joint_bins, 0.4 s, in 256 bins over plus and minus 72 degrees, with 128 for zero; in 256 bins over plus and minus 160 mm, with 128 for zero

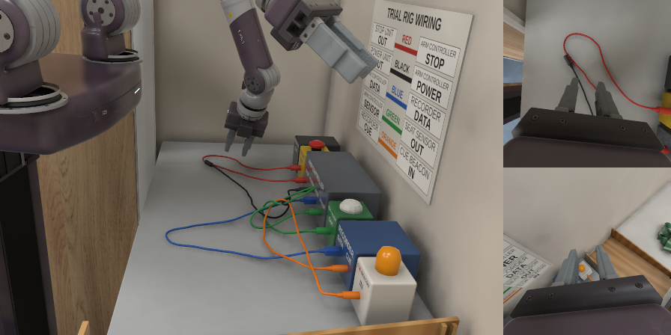R joints -4 -7 36 104 79 -25 120, 536 -252 388, 73 -37 -57, -45 -89 1, 34. L joints 0 15 76 67 146 -43 122, 339 273 77, -25 38 -89, 97 10 -23, 34. Torso joints 795. Base. Camera 451 -835 483, -6 92 -38, 99 9 6

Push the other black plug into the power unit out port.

128 128 128 128 128 128 128 92 127 148 127 113 125 100 173 91 128 128 128 128
